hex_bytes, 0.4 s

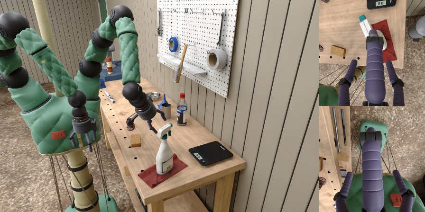R -362 607 849, 0 100 0, -43 0 -91, 102. L -26 521 892, 37 85 39, 73 0 -69, 74. Camera 832, -1 43 90, 100 3 0

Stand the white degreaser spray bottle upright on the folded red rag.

7FC7FC7FF8008008000008214FB67080080080000A
